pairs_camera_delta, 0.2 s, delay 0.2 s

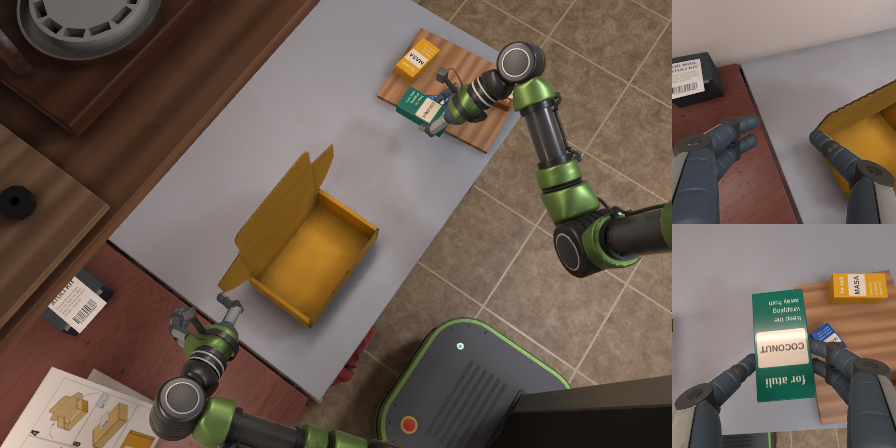R 209 -232 1249, -38 1 93, 59 -77 25, 51, tips 0 -35 145, 12 33 147, -12 34 147. L -242 154 1072, -32 -41 86, 90 -41 14, 55, tips 0 37 145, 12 -36 147, -12 -36 146. Base. Camera 1994, 0 -31 -95

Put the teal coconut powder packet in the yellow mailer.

R: position x=-87 y=+105 z=-36 rotation rx=-0.2 ry=-0.5 rz=+0.0 grip=-14 thumb thumb_x=+0 thumb_y=+14 thumb_z=-3 index index_x=+0 index_y=-13 index_z=-2 middle middle_x=+0 middle_y=-13 middle_z=-2 | L: position x=+0 y=+0 z=+0 grip=+1 thumb thumb_x=+0 thumb_y=+0 thumb_z=+0 index index_x=+0 index_y=+0 index_z=+0 middle middle_x=+0 middle_y=+0 middle_z=+1 | base forward=+0 left=+0 turn_left=+0.0
